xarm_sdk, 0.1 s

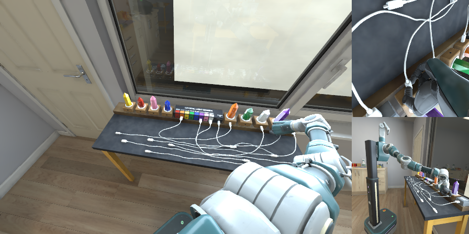R 138 -835 53, 23 -71 -66, 55 66 -52, 1, tips 20 35 107, 19 58 108, 7 45 63, -10 42 56, -22 42 51. Base. Head -35 48. Camera 113 -52 694, 55 -38 -74, -57 -82 0
arm.set_servo_cartesian([137.7, -834.6, 53.0, -142.2, 32.9, 163.2])
arm.set_gripper_position(7)
arm.move_thumb(20.3, 35.3, 106.8)
arm.move_index(18.6, 57.6, 107.6)
arm.move_middle(6.8, 44.7, 63.0)
arm.move_ring(-10.1, 42.5, 56.0)
arm.move_little(-21.8, 41.6, 51.1)
base.move(0.0, 0.0, 0.0)
head.move(-34.9, 48.0)

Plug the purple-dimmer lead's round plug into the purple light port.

arm.set_servo_cartesian([138.6, -834.6, 55.0, -142.0, 33.0, 163.4])
arm.set_gripper_position(0)
arm.move_thumb(20.3, 34.4, 106.7)
arm.move_middle(6.8, 44.7, 62.9)
arm.move_ring(-10.5, 42.0, 55.8)
arm.move_little(-21.4, 41.6, 51.0)
base.move(-0.1, 0.1, 0.0)
